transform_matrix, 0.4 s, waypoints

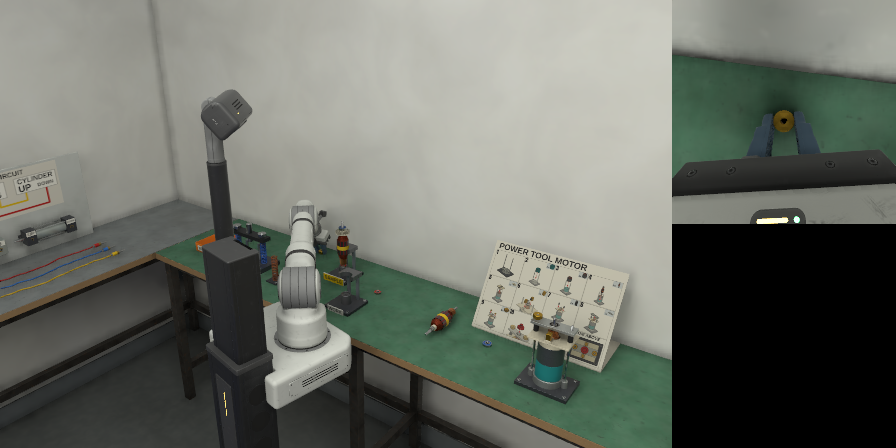R 623 624 819, 40 18 -90, 39 -92 -1, 24. Base. Camera -795 -1213 1899, 59 71 -38, 77 -64 -3
matrix: 0.826 0.394 0.403 0.623 0.352 -0.919 0.178 0.624 0.440 -0.006 -0.898 0.819; gripper: 0.024
base: 0.000 0.000 0.000

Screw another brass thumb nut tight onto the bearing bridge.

matrix: 0.829 0.386 0.403 0.624 0.345 -0.922 0.174 0.612 0.439 -0.005 -0.898 0.855; gripper: 0.000
